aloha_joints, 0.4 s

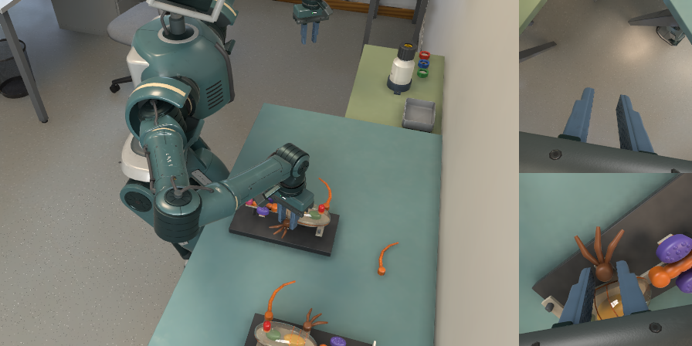R joints 105 69 -112 126 -90 80 -4, 359 -278 74, 0 1 -100, -86 51 0, 26. L joints 83 93 -69 116 97 -102 -39, 328 441 172, 0 -1 -100, -89 -46 0, 27. Torso joints 352. Base. Camera 421 -1053 1014, -12 70 -71, 98 18 1
[1.448, 1.628, -1.205, 2.020, 1.692, -1.784, -0.681, 0.24, 1.825, 1.208, -1.949, 2.194, -1.576, 1.400, -0.067, 0.23, 0.352, 0.000, 0.000, 0.000]

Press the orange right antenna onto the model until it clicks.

[1.448, 1.629, -1.205, 2.020, 1.692, -1.783, -0.681, 0.24, 1.846, 1.208, -1.930, 2.192, -1.541, 1.433, -0.072, 0.23, 0.352, 0.000, 0.000, 0.000]
